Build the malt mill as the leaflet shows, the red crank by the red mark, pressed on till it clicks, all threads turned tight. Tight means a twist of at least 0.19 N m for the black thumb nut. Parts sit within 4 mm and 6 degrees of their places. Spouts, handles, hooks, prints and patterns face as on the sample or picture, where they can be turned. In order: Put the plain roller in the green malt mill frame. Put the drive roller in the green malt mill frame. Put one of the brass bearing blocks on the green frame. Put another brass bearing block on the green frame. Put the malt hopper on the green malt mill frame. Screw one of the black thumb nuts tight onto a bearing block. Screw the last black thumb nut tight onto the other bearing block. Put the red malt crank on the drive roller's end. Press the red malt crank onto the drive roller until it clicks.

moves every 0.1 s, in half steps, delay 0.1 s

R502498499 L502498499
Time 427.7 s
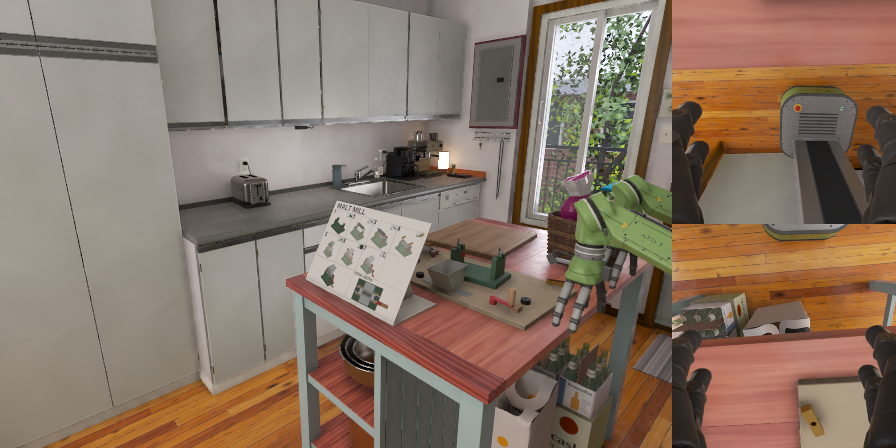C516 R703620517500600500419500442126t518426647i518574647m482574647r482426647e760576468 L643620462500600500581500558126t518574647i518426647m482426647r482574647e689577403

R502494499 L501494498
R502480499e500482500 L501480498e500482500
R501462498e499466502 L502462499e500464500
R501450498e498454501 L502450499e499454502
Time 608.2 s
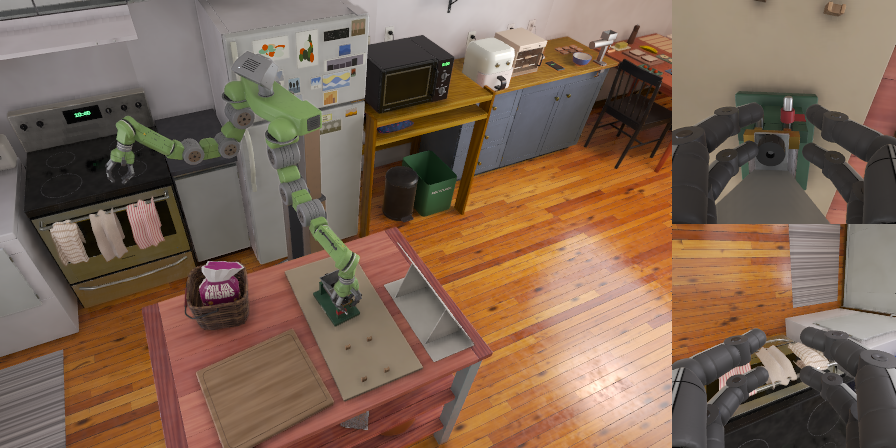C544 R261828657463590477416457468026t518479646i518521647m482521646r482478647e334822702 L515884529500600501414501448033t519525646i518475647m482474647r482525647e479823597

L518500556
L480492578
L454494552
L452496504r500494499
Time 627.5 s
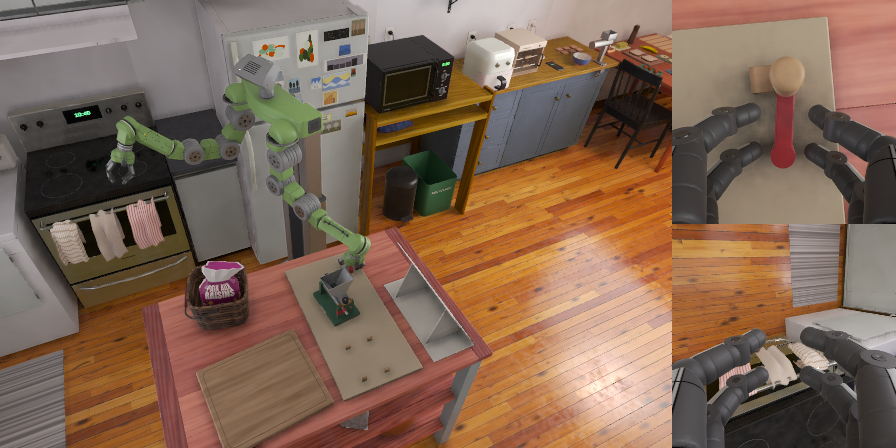C544 R261828657463590477416457468026t518479646i518521647m482521646r482478647e334822702 L519911604489593536596501529037t518527647i518473647m482474647r482526647e470847634

hold
Lm500501501r500499501
Lm500503499r500497499
hold
Lm500503499r500497499
Lm500503499r500497499
Lm500503499r500497499
Lm500503499r500497499
Lm500503499r500497499
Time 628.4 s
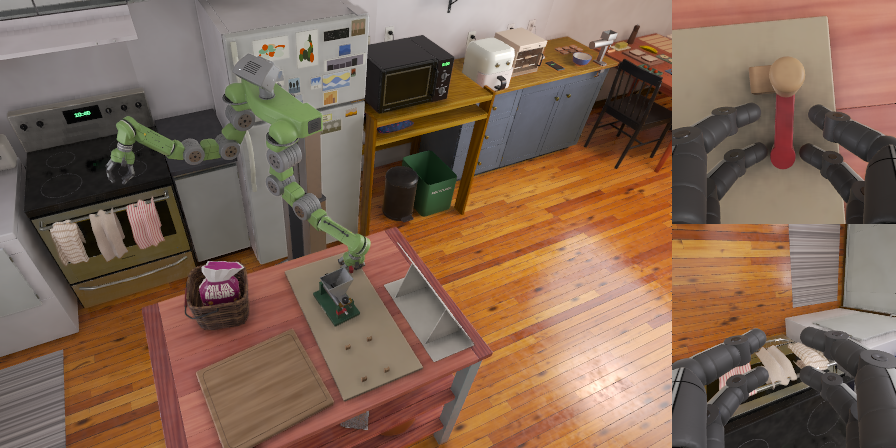C544 R261828657463590477416457468026t518479646i518521647m482521646r482478647e334822702 L519911604489593536596500529037t518527647i518473647m482479645r482521645e470847634

Lm500503499r500497499
Lm500503499r500497499
Lm500503499r500497499
Lm500503499r500497499
Lm500503499r500497499
L500496502m500503499r500497499
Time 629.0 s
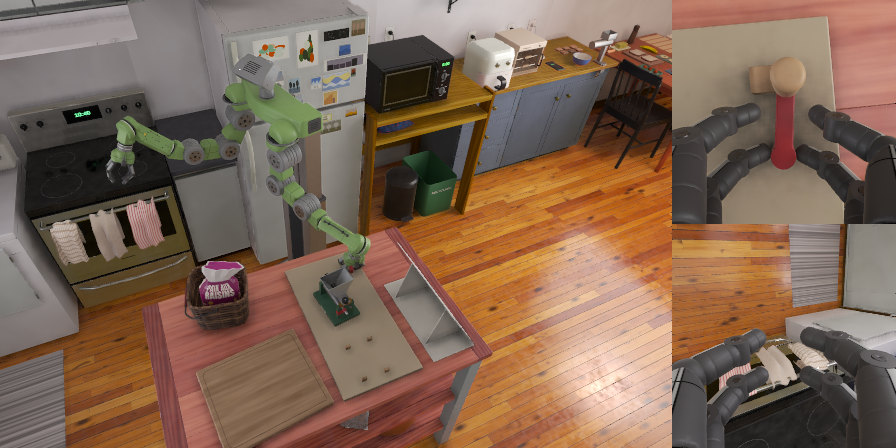C544 R261828657463590477416457468026t518479646i518521647m482521646r482478647e334822702 L519911604489593536596500529037t518527647i518473647m482482644r482518644e470847634

L500490504498502500500
L500478504
L500470506
L498466508
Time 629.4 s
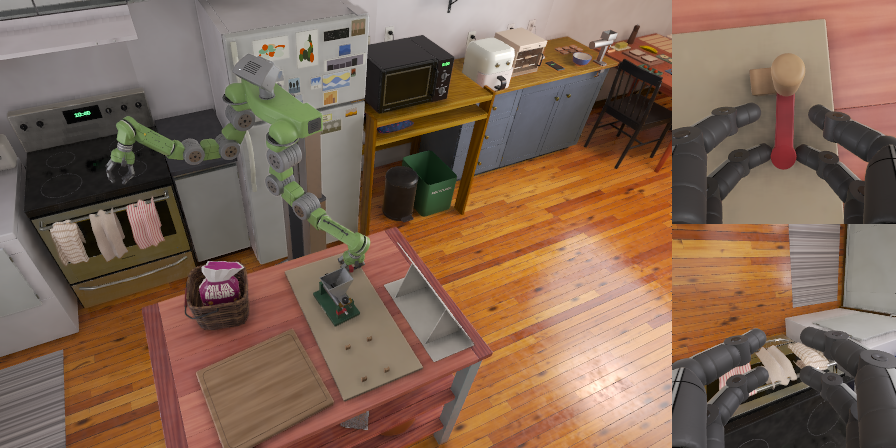C544 R261828657463590477416457468026t518479646i518521647m482521646r482478647e334822702 L519908604489593535596501528037t518527647i518473647m482483644r482517644e469845635

L498466512
L496464514500500500500
L496466518
L494470522
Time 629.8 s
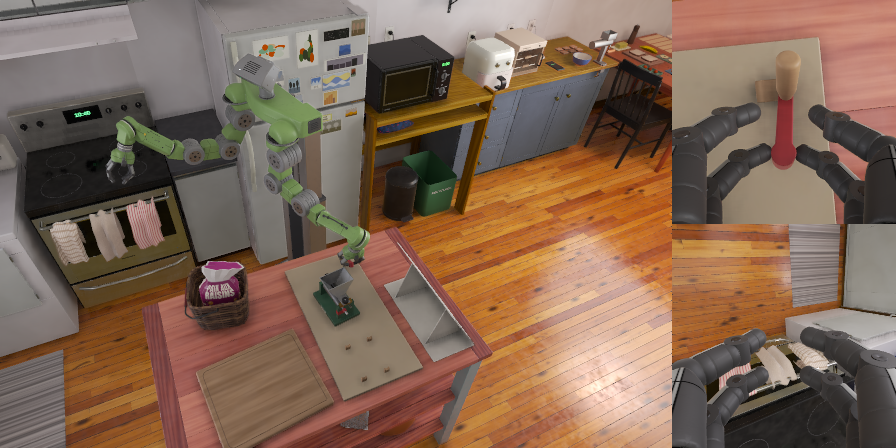C544 R261828657463590477416457468026t518479646i518521647m482521646r482478647e334822702 L518902606490593535596500528037t518527647i518473647m482483644r482517644e468843637

L494474524
L496480520
L498488514
L500494508
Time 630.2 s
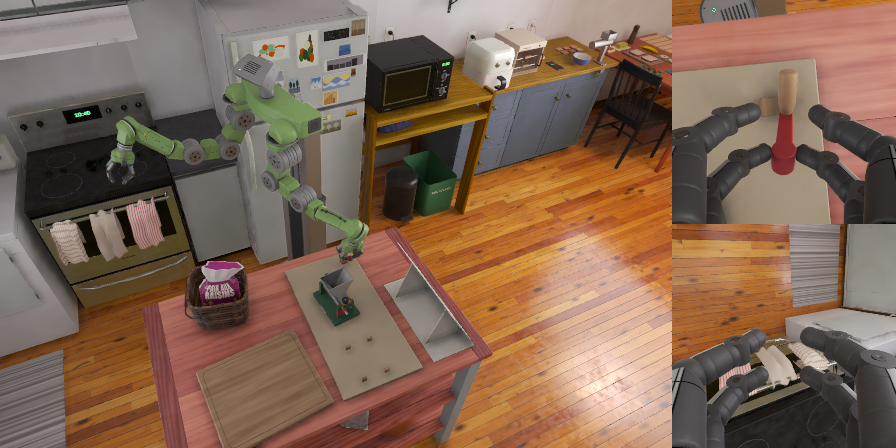C544 R261828658463590477416457468026t518479646i518521647m482521646r482478647e334822702 L517897610490593535596500528037t518527647i518473647m482483644r482517644e466839639

hold
hold
hold
hold
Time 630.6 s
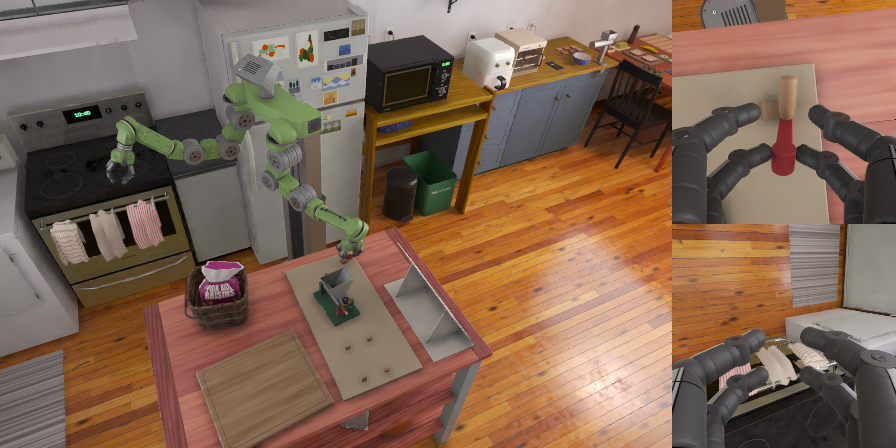C544 R261828657463590477416457468026t518479646i518521647m482521646r482478647e334822702 L517896611489593535596500528037t518527647i518473647m482483644r482517644e466839640

hold
L500500502
hold
hold
hold
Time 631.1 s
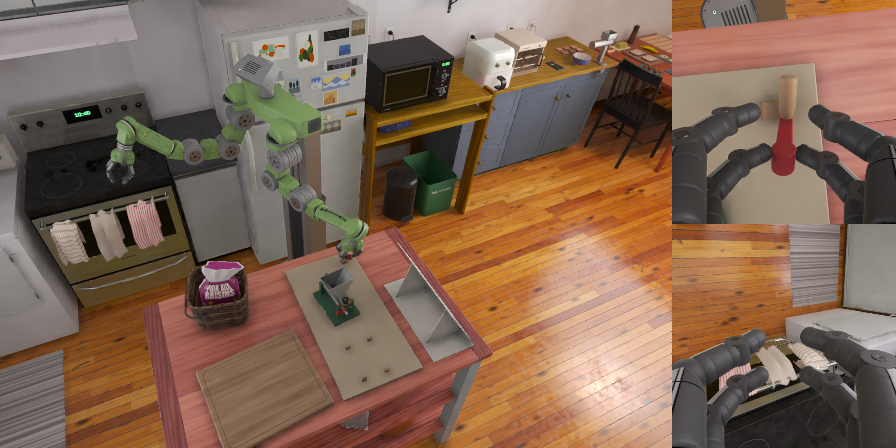C544 R261828658463590477416457468026t518479646i518521647m482521646r482478647e334822702 L517896611489593535596500528037t518527647i518473647m482483644r482517644e466839640

hold
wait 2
Lm500515496r500486496
Lm500516494r500484495
hold
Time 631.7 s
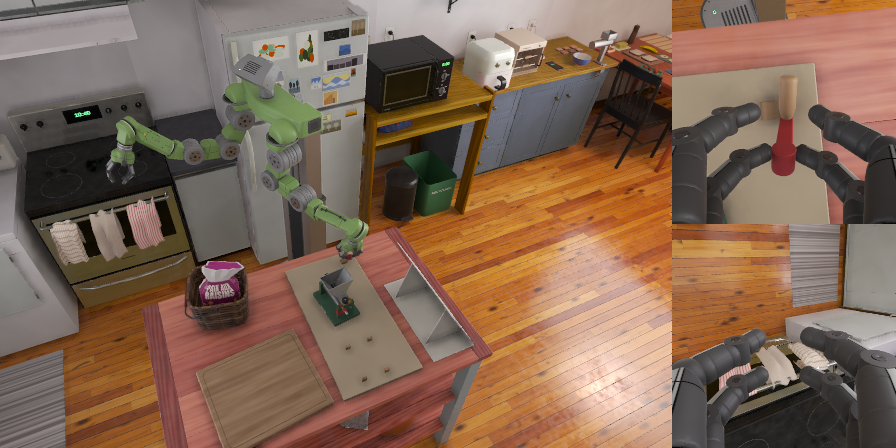C544 R261828657463590477416457468026t518479646i518521647m482521646r482478647e334822702 L517896611489593535596500528037t518527647i518473647m482484644r482516644e466839640

hold
hold
hold
hold
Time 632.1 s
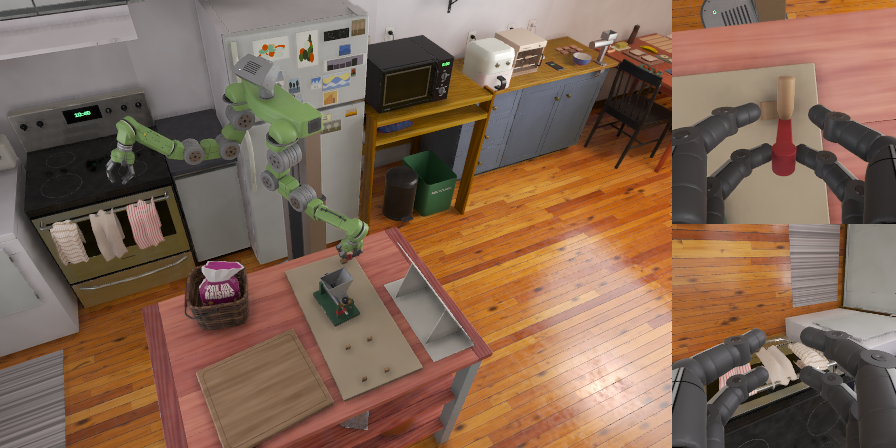C544 R261828657463590477416457468026t518479646i518521647m482521646r482478647e334822702 L517896611489593535596500528037t518527647i518473647m482485644r482516644e466839640

hold
hold
L502490502498502494500
L504476502496504488500
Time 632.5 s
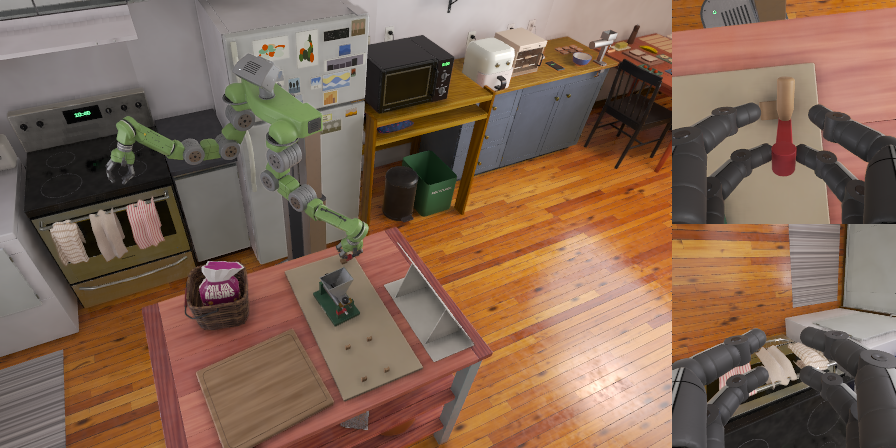C544 R261828657463590477416457468026t518479646i518521647m482521646r482478647e334822702 L517896611491593535596499527037t518527647i518473647m482485644r482516644e465839640

L506458502494506480500
L506444498492508472500
L508436482488514464500
L508434464484520456500
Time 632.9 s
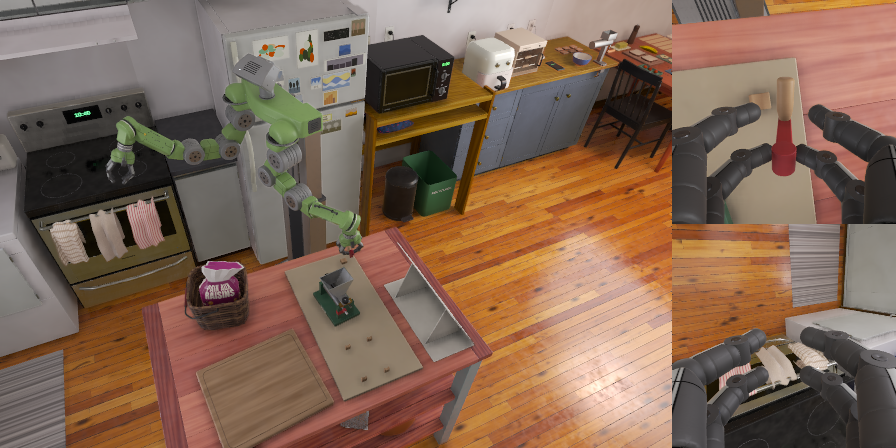C544 R261828658463590477416457468026t518479646i518521647m482521646r482478647e334822702 L519885609512595528596482522037t518527647i518473647m482485644r482516644e459842644

L506436448482526450500
L506438438480530448500
L506440434478530448500
L508442440480528452500
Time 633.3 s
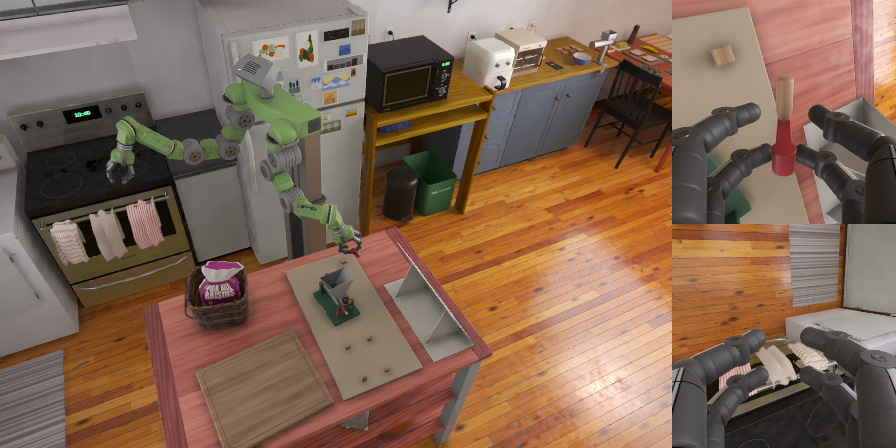C544 R261828658463590477416457468026t518479646i518521647m482521646r482478647e334822702 L521872595550586508586450508037t518527647i518473647m482485644r482516644e452851648

L506456464486518468500
L504466488
L502462502
L502450502
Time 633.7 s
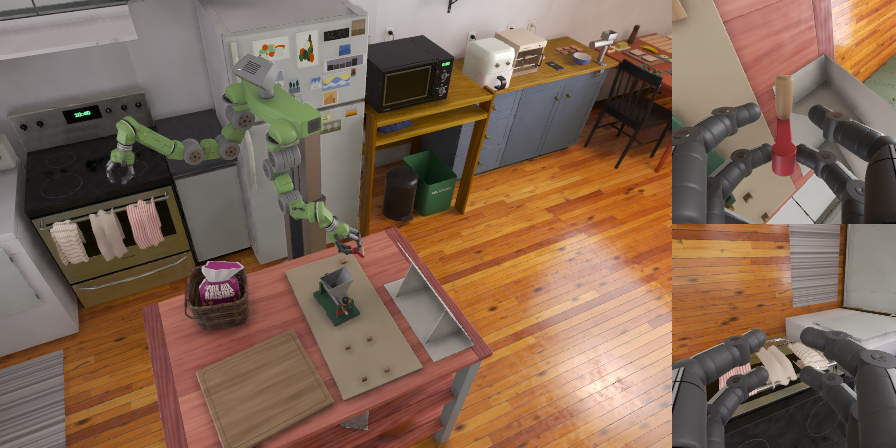C544 R261828658463590477416457468026t518479646i518521647m482521646r482478647e334822702 L522863590562579499579438505037t518527647i518473647m482485644r482516644e451853649

L502446502
L502452502
L502464502
L502478502
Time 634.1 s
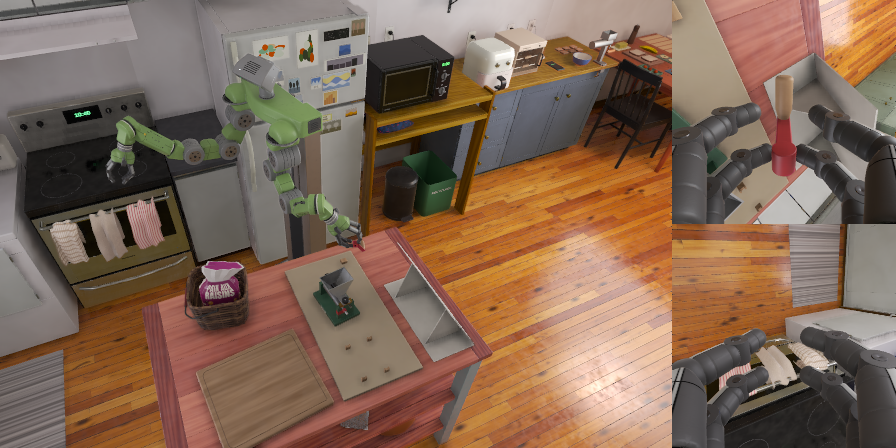C544 R261828658463590477416457468026t518479646i518521647m482521646r482478647e334822702 L522854590562579499579438505037t518527647i518473647m482485644r482516644e453849645

L500490502
hold
hold
L502500504
